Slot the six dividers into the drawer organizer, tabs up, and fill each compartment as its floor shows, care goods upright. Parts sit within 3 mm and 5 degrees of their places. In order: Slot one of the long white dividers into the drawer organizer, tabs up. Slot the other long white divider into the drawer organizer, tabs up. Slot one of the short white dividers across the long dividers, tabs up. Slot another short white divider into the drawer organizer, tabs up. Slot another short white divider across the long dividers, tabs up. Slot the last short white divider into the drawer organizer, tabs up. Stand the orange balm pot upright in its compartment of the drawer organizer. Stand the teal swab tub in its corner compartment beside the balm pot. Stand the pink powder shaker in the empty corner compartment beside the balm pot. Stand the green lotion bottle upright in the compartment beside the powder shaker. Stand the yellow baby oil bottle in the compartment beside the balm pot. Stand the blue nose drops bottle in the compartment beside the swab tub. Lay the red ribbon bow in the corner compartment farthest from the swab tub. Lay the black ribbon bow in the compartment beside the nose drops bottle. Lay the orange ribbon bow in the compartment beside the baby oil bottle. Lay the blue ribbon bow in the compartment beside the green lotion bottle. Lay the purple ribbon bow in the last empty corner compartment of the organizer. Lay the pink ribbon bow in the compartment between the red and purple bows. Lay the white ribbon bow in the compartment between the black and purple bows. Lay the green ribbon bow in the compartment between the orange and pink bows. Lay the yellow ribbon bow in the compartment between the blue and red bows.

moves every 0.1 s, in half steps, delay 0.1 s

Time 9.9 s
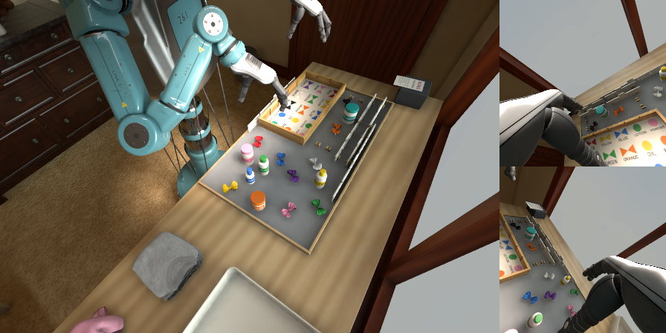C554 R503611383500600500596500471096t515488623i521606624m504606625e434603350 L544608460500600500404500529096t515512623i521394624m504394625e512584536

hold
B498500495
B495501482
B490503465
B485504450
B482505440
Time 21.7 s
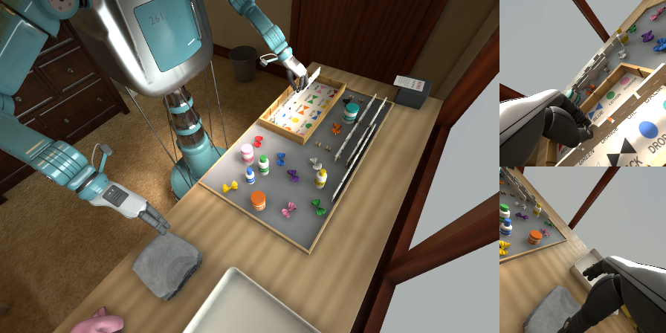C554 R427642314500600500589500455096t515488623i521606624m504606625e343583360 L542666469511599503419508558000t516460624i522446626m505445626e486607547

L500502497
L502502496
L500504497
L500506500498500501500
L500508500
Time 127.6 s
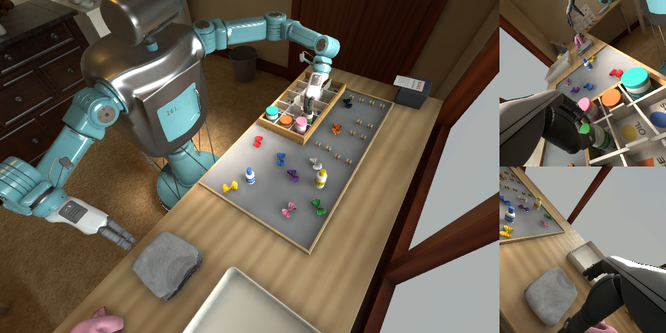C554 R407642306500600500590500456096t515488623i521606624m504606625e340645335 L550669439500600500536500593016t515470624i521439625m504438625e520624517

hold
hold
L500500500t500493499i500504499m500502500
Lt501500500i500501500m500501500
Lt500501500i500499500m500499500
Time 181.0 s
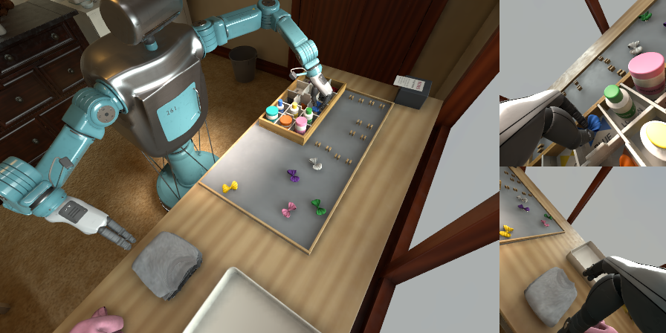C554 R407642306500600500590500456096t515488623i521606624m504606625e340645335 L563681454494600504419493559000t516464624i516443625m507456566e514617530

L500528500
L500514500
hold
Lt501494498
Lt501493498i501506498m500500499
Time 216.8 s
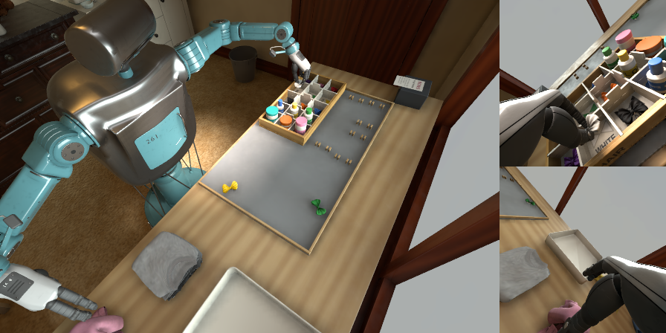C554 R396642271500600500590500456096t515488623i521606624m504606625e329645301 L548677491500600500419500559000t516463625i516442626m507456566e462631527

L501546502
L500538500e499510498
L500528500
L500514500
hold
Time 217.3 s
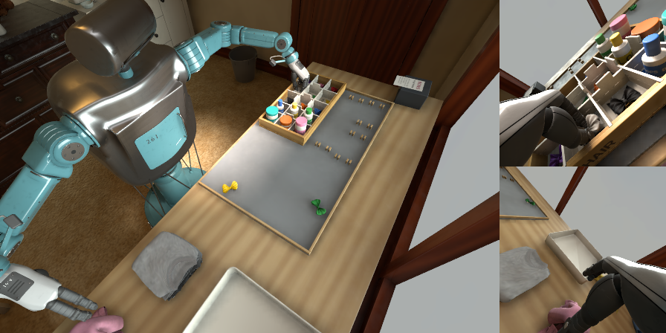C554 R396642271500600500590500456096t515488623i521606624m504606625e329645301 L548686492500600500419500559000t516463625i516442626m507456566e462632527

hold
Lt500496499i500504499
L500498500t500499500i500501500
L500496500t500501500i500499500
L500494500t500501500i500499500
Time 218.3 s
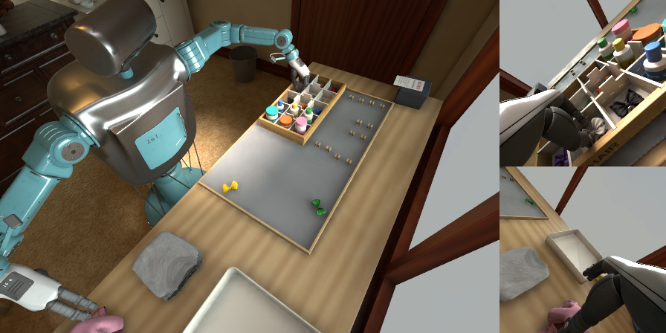C554 R396642271500600500590500456096t515488623i521606624m504606625e329645301 L548680491500600500419500559008t515470625i515436626m507457568e462631527

L500416477500496500500m500500505e508488500
L500428440499490502500t500501500i500499500m499500504e523490494
L499454403497484503500
L497474383495480503500m500500502
L496486379495478503500i500501500
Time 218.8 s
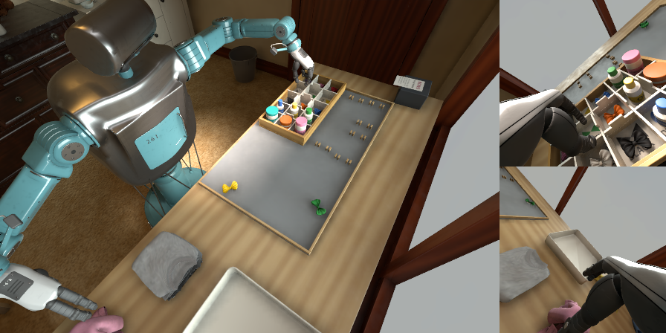C554 R396642271500600500590500456096t515488623i521606624m504606625e329645301 L548665473499600498413500550013t515473624i515432625m506457573e468627526

L498492378494478502500
L498496376494478502500
L498498376494478502500
L496498379494478502500
L496498379494478502500
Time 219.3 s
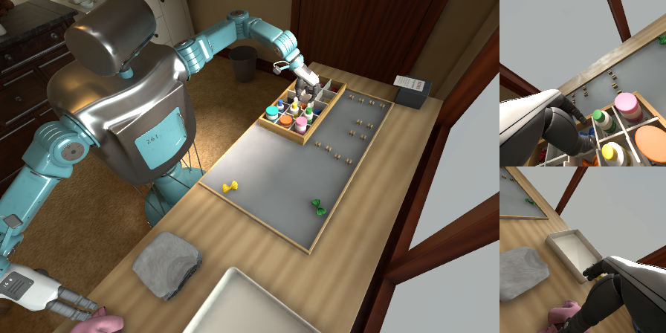C554 R396642271500600500590500456096t515488623i521606624m504606625e329645301 L547663441498600494405500532013t515473624i515433625m507457574e487618515

L498498378494478502500
L498496376492478502500e578460406
L496496379492478500500e568458401
L496496379494480500500
L496500379494480502500
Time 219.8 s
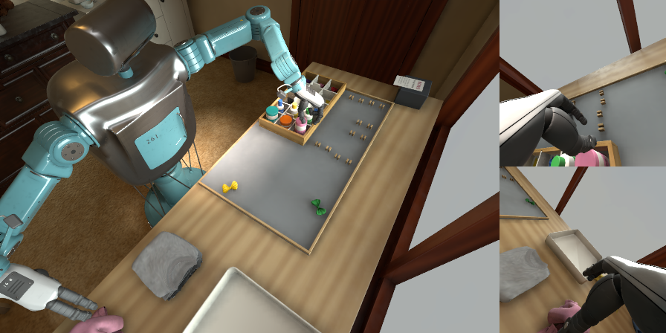C554 R396642271500600500590500456096t515488623i521606624m504606625e329645301 L546663409498599488401500513013t515473624i515433625m507457574e507608490

L498498376494478500500
L496498377494478500500
L496500377496478499500e520488366
L496500379496480499500e508492367
L496504379494480500500e496500371
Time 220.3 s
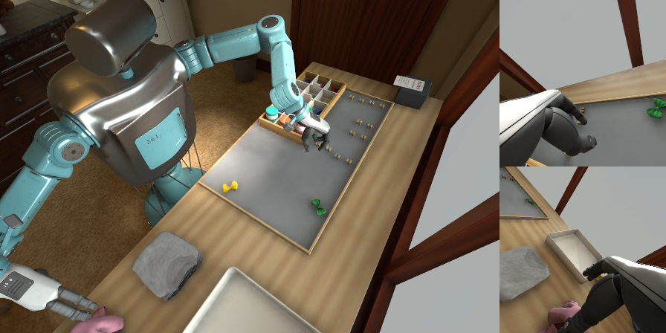C554 R396642271500600500590500456096t515488623i521606624m504606625e329645301 L546662376501599484400500494013t515473624i515433625m507457574e514605455

L496510379494480500500e485510369
L496520387495480497500e476520372
L496528400495482497500e469528386
L496532433495488497500e475528422
L499532465e485520461
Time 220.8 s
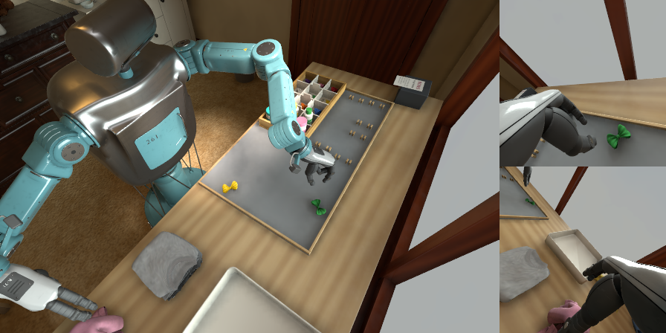C554 R396642271500600500590500456096t515488623i521606624m504606625e329645301 L545668349504598480403500478013t515473624i515433625m507457574e508610425

L501522489
hold
L500502500500500500500
hold
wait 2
L502512493
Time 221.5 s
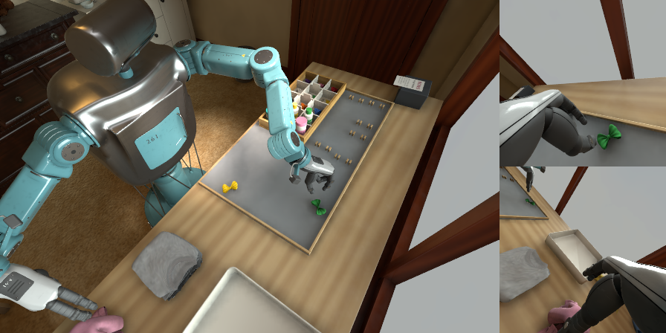C554 R396642271500600500590500456096t515488623i521606624m504606625e329645301 L545671348505598480403500477013t515473624i515433625m507457574e508612423

L504528484500498500500
L506548476
L507560471500498500500
L504560478
L503550489
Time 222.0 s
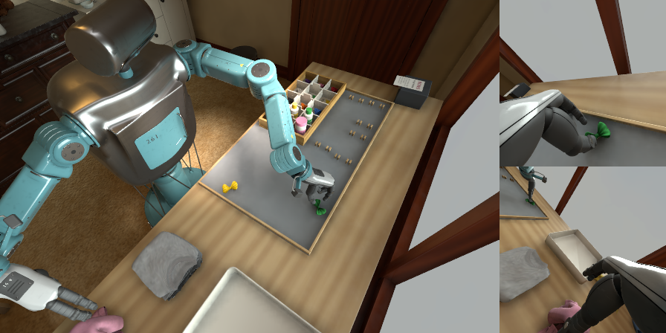C554 R396642271500600500590500456096t515488623i521606624m504606625e329645301 L546683342504598480403499476013t515473624i515433625m507457574e504620416

L501536498
L499526498
L500514500
hold
hold
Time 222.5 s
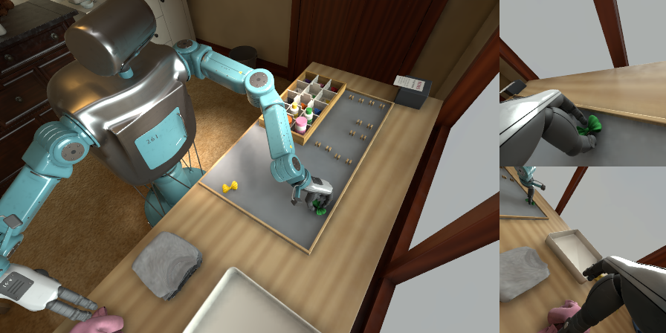C554 R396642271500600500590500456096t515488623i521606624m504606625e329645301 L546689342505598480403500476013t515473624i515433625m507457574e502624415

hold
Lt500496500i500505500
hold
Lt500496500i500505500
Lt500496500i500505500
Li501505500
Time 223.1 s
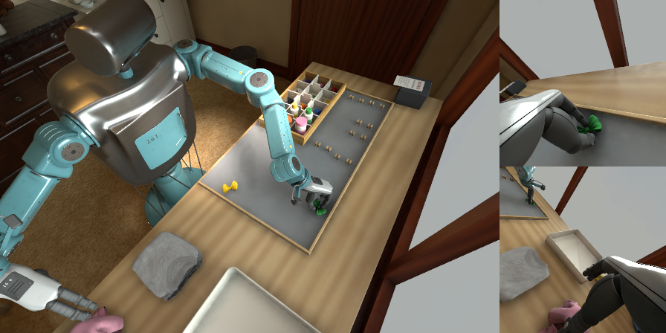C554 R396642271500600500590500456096t515488623i521606624m504606625e329645301 L546689342505598480403500476006t515469624i515439626m507457574e502624415

Lt500496500i501505500
Lt500496500i501505500
Lt500496500i500505500
Lt499500500i500502500
Lt500497499i500505498m500500499
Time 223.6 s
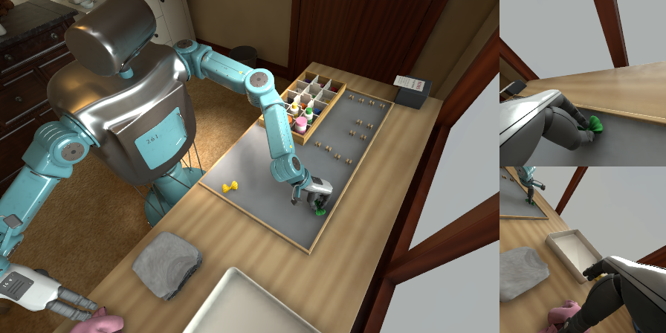C554 R396642271500600500590500456096t515488623i521606624m504606625e329645301 L546689342505598480403500476000t515465625i516444626m507457574e502624415

Lt501493497i502508496m500500497
Lt501489497i502510496
L500490500t501490497m500500497
L500470500m500500497
L501448512500502500500m500500497e516462521
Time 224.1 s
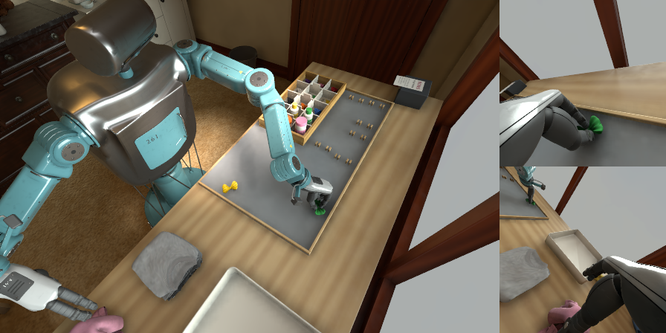C554 R396642271500600500590500456096t515488623i521606624m504606625e329645301 L546686342505598480403500476000t515464624i517445625m507457570e503623415

L503432534500506500500m500500497e530448550
L508434566500510500500e543450584
L513450594500516500500m500500497e546456618
L513470610500520500500e540466634
L513478617501522502500m500500497e529476637
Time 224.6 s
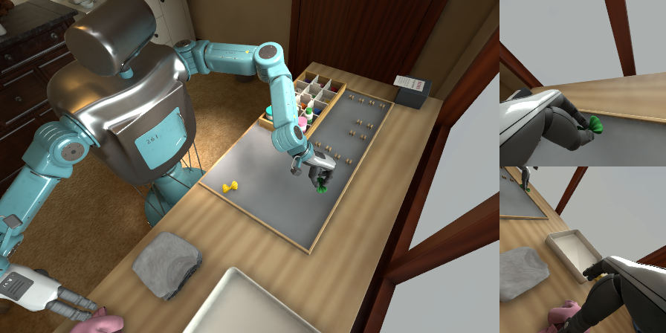C554 R396642271500600500590500456096t515488623i521606624m504606625e329645301 L549672360504598479401501487000t515464624i517445625m507457566e513611439

L513482619501522502500e515486641
L515486618501522502500e502492638
L513486619501522502500m500499498e490494631
L513486617501520502500
L513486617500520500500
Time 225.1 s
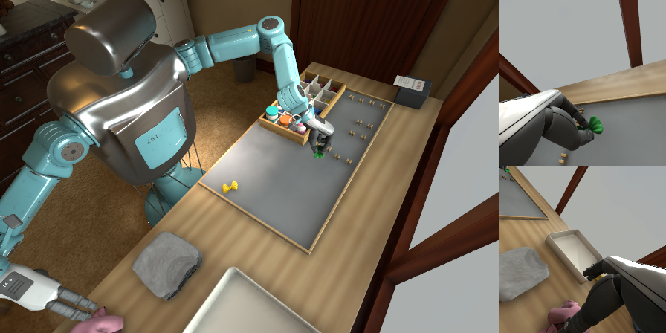C554 R396642271500600500590500456096t515488623i521606624m504606625e329645301 L552668391499598479400500506000t515464624i517445625m507456563e513609474

L515486618502522499500
L515486618502522499500
L513486619501520502500
L513486619501520502500
L513486617500522500500
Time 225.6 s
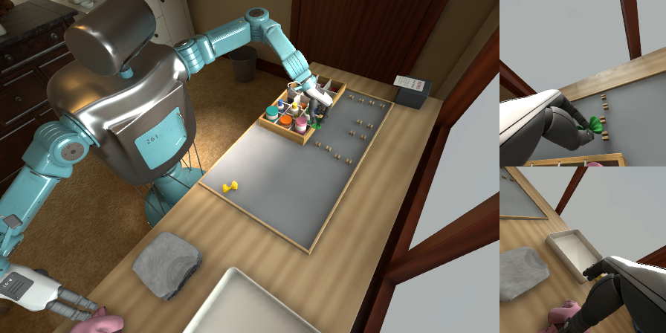C554 R396642271500600500590500456096t515488623i521606624m504606625e329645301 L555664422495598480403500525000t515464624i517445625m507455563e499614503

L515486616500522500500
L515486618500522500500
L513488619502522499500
L513490619502522499500
L513498617502522499500e465518522
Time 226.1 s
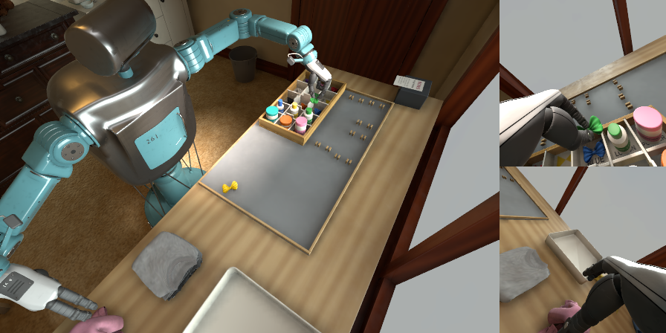C554 R396642271500600500590500456096t515488623i521606624m504606625e329645301 L559661453491598481410500543000t515464624i517445625m507455563e484619518

L513506617502522501500e473518516
L513522608500522500500e482516509
L512542598500520500500e491510505
L510554574502514499500
L505552540
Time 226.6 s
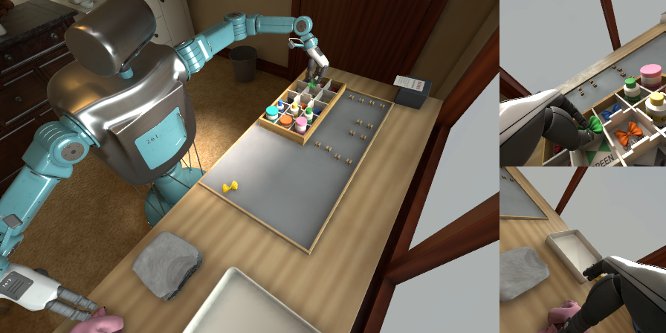C554 R396642271500600500590500456096t515488623i521606624m504606625e329645301 L562668480488598482418500558000t515464624i517445625m507455563e480622520

L502536514
L499518502
L500506500500502500500
hold
hold
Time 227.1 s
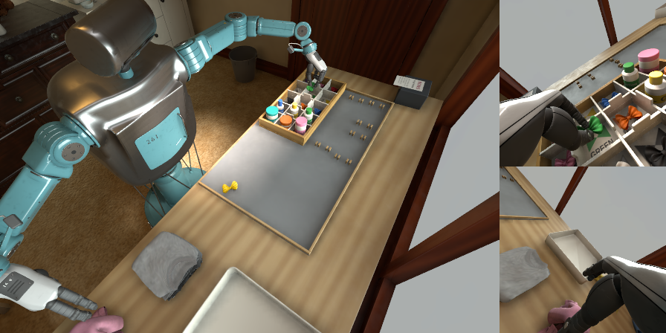C554 R396642271500600500590500456096t515488623i521606624m504606625e329645301 L562673482488598483419500559000t515464624i517445625m507455563e480622520

hold
L501516498
L503534497
L502546499
L500546500
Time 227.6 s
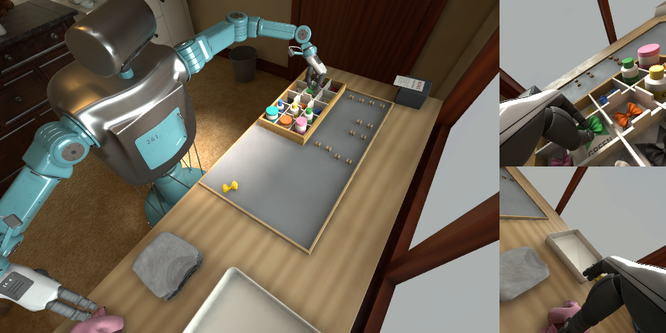C554 R396642271500600500590500456096t515488623i521606624m504606625e329645301 L562679481487598483419500559000t515464624i517445625m507455563e481622519

L500538500
L500528500t502491497m500499500
hold
L500504500
hold
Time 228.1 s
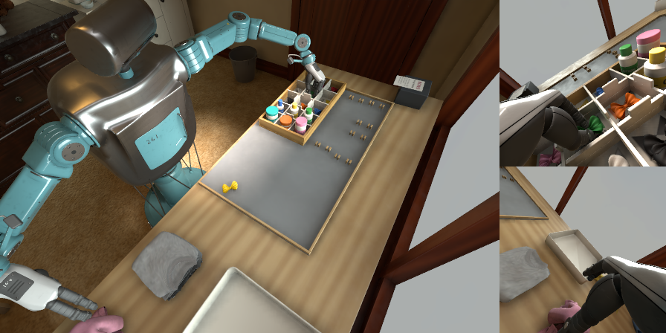C554 R396642271500600500590500456096t515488623i521606624m504606625e329645301 L562685481487598483419500559000t516464624i517445625m507455563e482622519

hold
Lt501496499i501505499
L500498500t499500500i500501500
L500496500t500501500i500499500
L500494500t500502500i500499499
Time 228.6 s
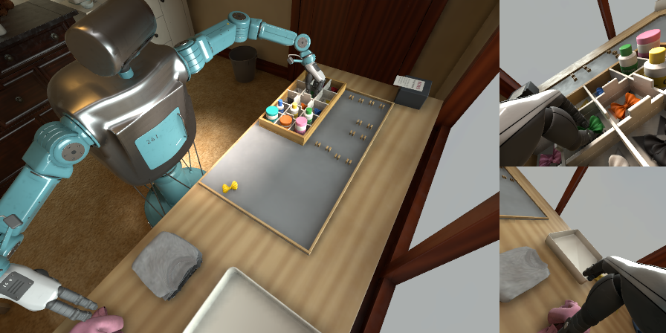C554 R396642271500600500590500456096t515488623i521606624m504606625e329645301 L562685482487598483419500559001t516465624i517444626m507455563e482622519

L500490500t501502500i500498500
L500484500t500503500i499497500
L500472500t500508500i499490500m500502503
L499458498t499507500i499491500m500501504
L493436489t499504500m500501507
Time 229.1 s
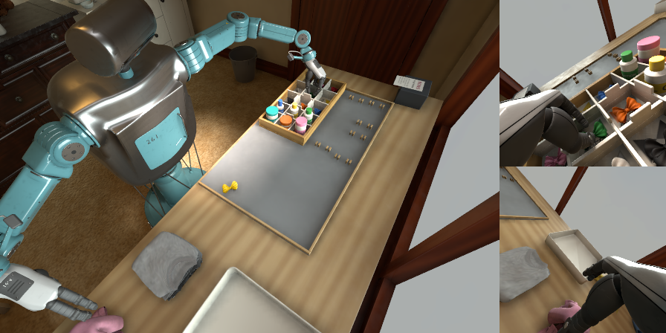C554 R396642271500600500590500456096t515488623i521606624m504606625e329645301 L562679481488598483419500559011t516472624i516436625m507456565e481622519

L481422476502504499500
L459434447504510499500e478508510
L439460419503514497500m499500502e478512512
L428480403503518497500m499500502e484510509
L425490400503518497500m500500502
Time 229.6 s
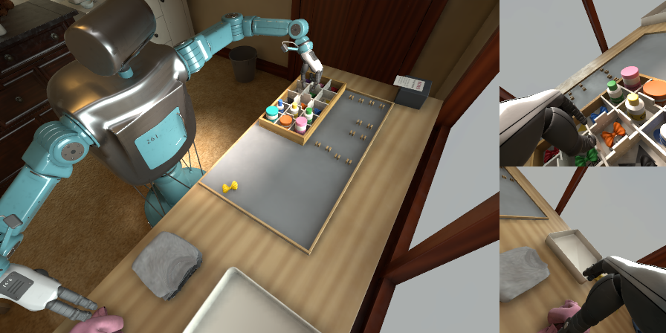C554 R396642271500600500590500456096t515488623i521606624m504606625e329645301 L550665466488598487425500566013t515473624i516433626m506456571e476624522

L425494400501518498500m500500502
L425496400501518498500m500500502
L425498400501518498500m500500502
L425500400503518497500
L425498400503518497500m500500501
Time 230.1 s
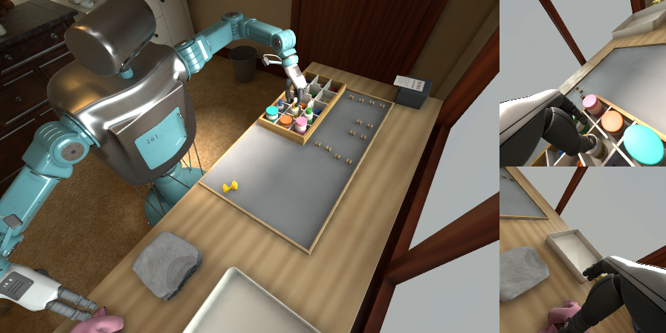C554 R396642271500600500590500456096t515488623i521606624m504606625e329645301 L531664440490599492437500577013t515473624i516433626m506457574e479621521

L425500400501518498500
L425500400501518498500
L425498400501518496500
L426498402501518496500
L426500402501518496500e572466422
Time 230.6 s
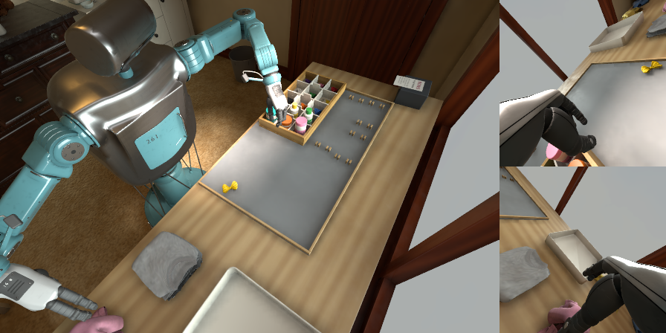C554 R396642271500600500590500456096t515488623i521606624m504606625e329645301 L511664414493600496450500587013t515473624i516433626m506457574e493616509

L424500402501518498500e572458406
L426498402501516496500
L423500401501516496500
L425500400501518496500
L425504400501518496500e538472357
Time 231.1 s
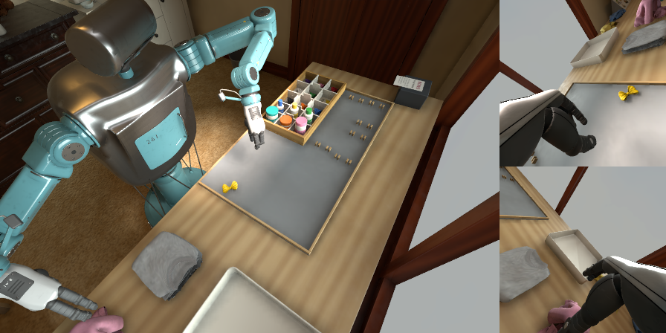C554 R396642271500600500590500456096t515488623i521606624m504606625e329645301 L491664388496600499465500594013t515473624i516433626m506457574e511607480

L426508402501518496500
L427514408501516496500
L436522418499514498500
L455526442499510498500e498510416
L475528469499506498500e498510453
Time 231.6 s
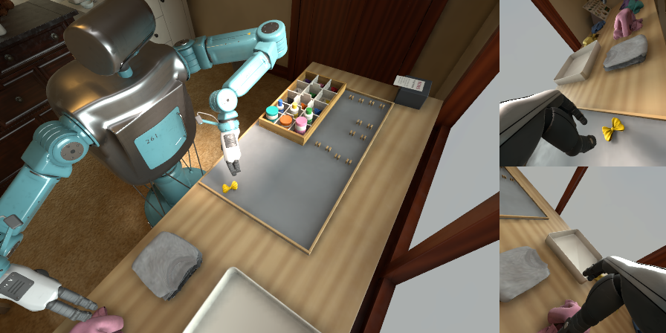C554 R396642271500600500590500456096t515488623i521606624m504606625e329645301 L475668366500600500477500597013t515473624i516433626m506457574e514605447

L491518488
L497508497498502501500
hold
hold
hold
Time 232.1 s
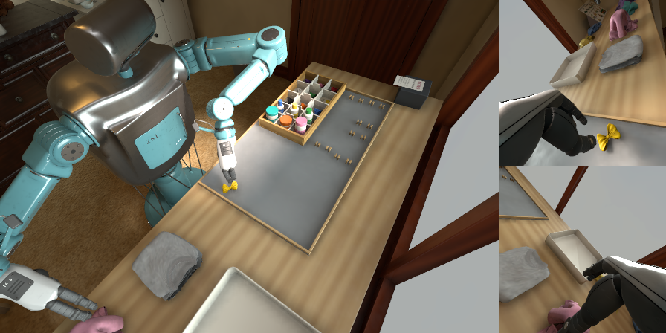C554 R396642271500600500590500456096t515488623i521606624m504606625e329645301 L473671364500600500479500598013t515473624i516433626m506457574e514606445

L498512499
L494528500500502500500
L489550499500504500500
L489562497500506500500
L491560498
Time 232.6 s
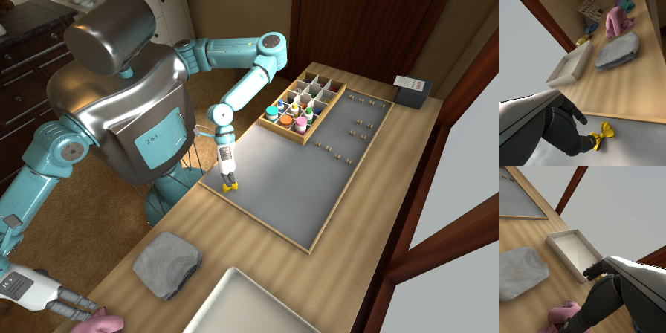C554 R396642271500600500590500456096t515488623i521606624m504606625e329645301 L472680364500600500481500598013t515473624i516433626m506457574e514613442

L496548499
L498536501e497520490
L500526500
hold
L500504500
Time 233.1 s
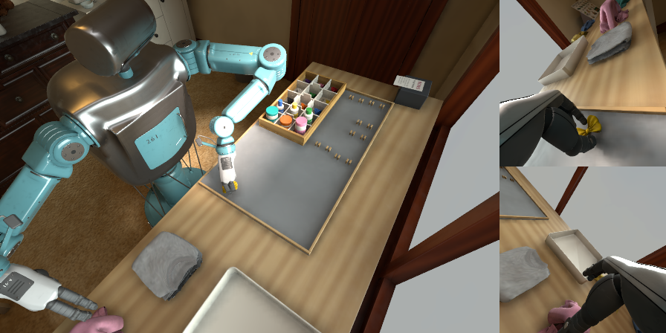C554 R396642271500600500590500456096t515488623i521606624m504606625e329645301 L471689364500600500482500598013t515473624i516433626m506457574e514619441

hold
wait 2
Lt500496500i500505500
hold
Lt500496500i500506500
Lt500496500i500506500
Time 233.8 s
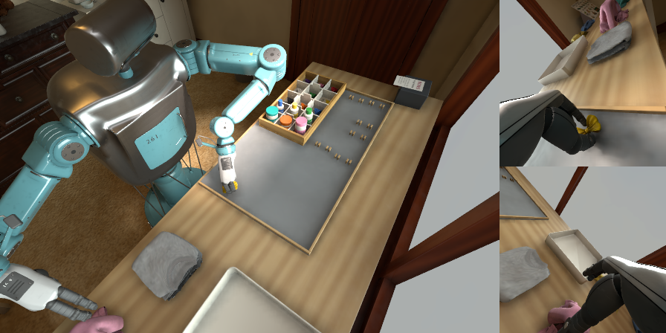C554 R396642271500600500590500456096t515488623i521606624m504606625e329645301 L471689364500600500482500598007t515469624i516438626m506457574e514619441

Li500506500
Lt500497500i501506500
Lt500496500i501506500
Lt500498500i500502499
Lt501497499i501505498
